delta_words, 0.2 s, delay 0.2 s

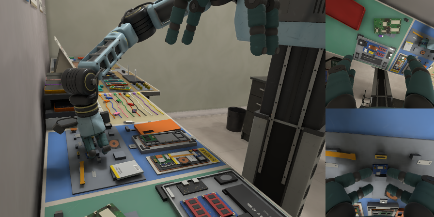R -162 353 584, 16 98 8, -48 0 88, 26, tips 19 -21 109, 19 21 109, -19 21 109, -19 -21 109. L 73 6 321, 0 100 0, -70 0 71, 112, tips 19 66 131, 19 -66 131, -19 -66 131, -19 66 131. Base. Camera 356, 2 32 95, 100 -7 0

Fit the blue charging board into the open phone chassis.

R down 2 tipaway 0 close 10t500505500i500495500m500495500r500505500 L right 0 tipaway 0 B500500500
